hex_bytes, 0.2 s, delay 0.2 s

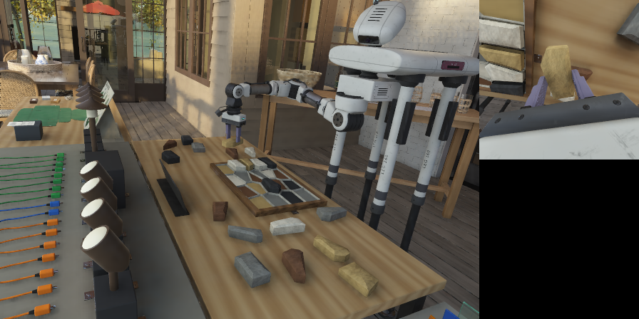R 6 457 1515, 5 100 3, -77 2 64, 49. Base. Camera 564, 3 35 94, 100 -8 0

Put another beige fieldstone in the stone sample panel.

A407978098107DD41DA99800800800
